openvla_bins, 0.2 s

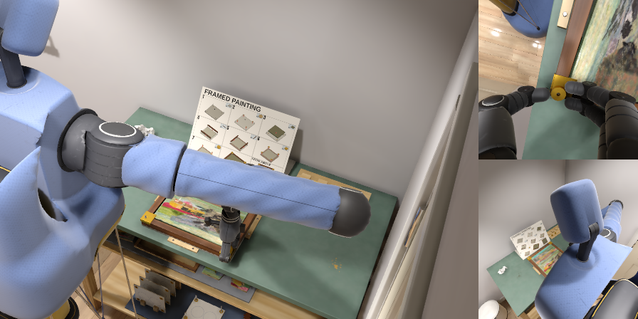R -36 314 1860, -5 72 70, 23 -67 71, 24, tips 0 -25 158, 15 20 160, -15 22 160. Base. Camera 1571, 5 -72 -70

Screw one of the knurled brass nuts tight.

129 128 128 131 76 78 41 128 129 128 128 130 128 128 128 128 128 128 128
